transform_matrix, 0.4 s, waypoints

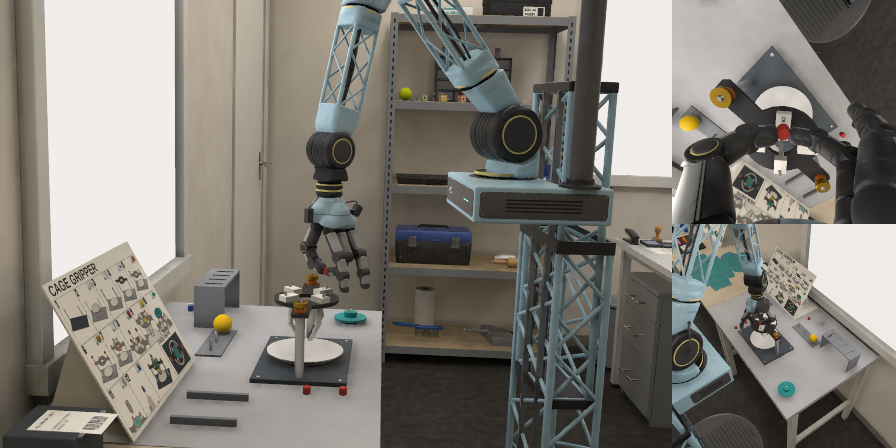R 484 167 194, 1 0 -100, -65 76 -1, 9, tips 0 -18 157, 30 92 178, 0 14 159, -30 91 177. Base. Camera 515 1873 574, -3 -99 -15, -100 2 3
matrix: -0.761 -0.649 0.005 0.484 -0.649 0.761 -0.002 0.167 -0.002 -0.005 -1.000 0.194; gripper: 0.009; thumb: 0.000 -0.018 0.157; index: 0.030 0.092 0.178; middle: 0.000 0.014 0.159; ring: -0.030 0.091 0.177
base: 0.000 0.000 0.000

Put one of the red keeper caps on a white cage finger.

matrix: -0.761 -0.649 0.005 0.484 -0.649 0.761 -0.001 0.167 -0.003 -0.004 -1.000 0.172; gripper: 0.000; thumb: 0.000 -0.012 0.154; index: 0.030 0.094 0.177; middle: 0.000 0.003 0.153; ring: -0.030 0.094 0.177
